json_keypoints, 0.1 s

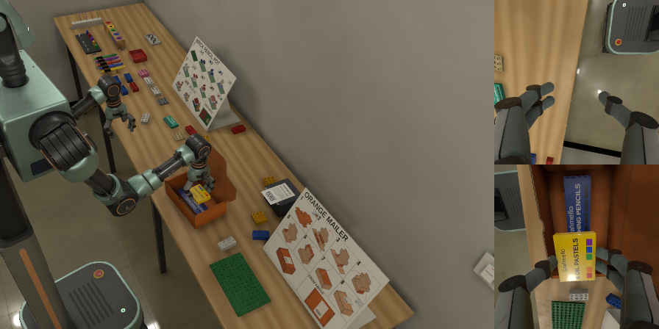R 507 -205 878, 0 0 -100, 100 -5 0, 53, tips 0 -36 145, 12 34 147, -12 34 147. L 432 258 902, 8 0 -100, -100 5 -8, 66, tips 0 42 146, 12 -41 146, -12 -41 147. Base. Camera -159 -1173 2158, 49 53 -69, 77 -63 6
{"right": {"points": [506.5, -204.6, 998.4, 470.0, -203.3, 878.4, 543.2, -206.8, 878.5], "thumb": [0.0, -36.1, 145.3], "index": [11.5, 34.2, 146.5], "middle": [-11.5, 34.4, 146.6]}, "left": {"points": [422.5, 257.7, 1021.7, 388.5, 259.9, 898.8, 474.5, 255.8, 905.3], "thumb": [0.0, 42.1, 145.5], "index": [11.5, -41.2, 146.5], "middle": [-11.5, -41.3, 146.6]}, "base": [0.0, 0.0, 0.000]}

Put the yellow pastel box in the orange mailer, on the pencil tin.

{"right": {"points": [508.8, -207.2, 993.5, 479.9, -206.3, 873.5, 538.1, -209.0, 873.6], "thumb": [0.0, -24.1, 143.3], "index": [11.5, 24.7, 145.2], "middle": [-11.5, 25.8, 145.4]}, "left": {"points": [422.6, 257.9, 1021.6, 388.4, 260.1, 898.7, 474.9, 256.0, 905.2], "thumb": [0.0, 42.4, 145.5], "index": [11.5, -41.6, 146.5], "middle": [-11.5, -41.6, 146.7]}, "base": [0.0, -0.2, 0.000]}
